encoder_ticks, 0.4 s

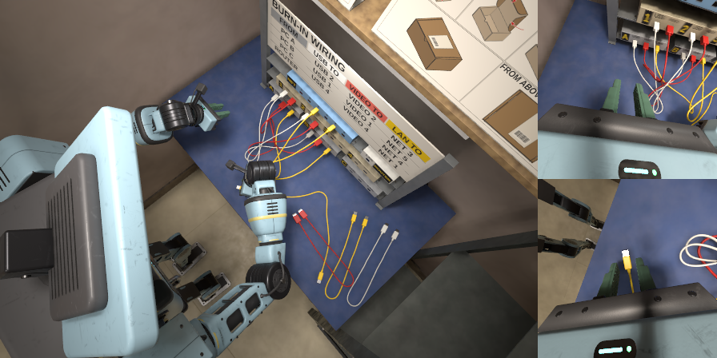R joints 60 7 -63 77 62 -90 -70, 419 33 44, -20 25 -95, 79 61 -1, 30. L joints 32 28 -22 122 14 -87 32, 514 243 185, 72 0 -70, -1 -100 -1, 24. Torso joints 501. Base. Camera 285 -251 1166, 19 21 -96, 76 -65 0
2727,2126,1327,2920,2758,1024,1255,30,2415,2372,1794,3435,2206,1058,2412,24,501,0,0,2048

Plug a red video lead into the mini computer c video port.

2750,2137,1347,2995,2782,966,1311,30,2415,2372,1795,3434,2206,1058,2411,24,501,0,0,2048
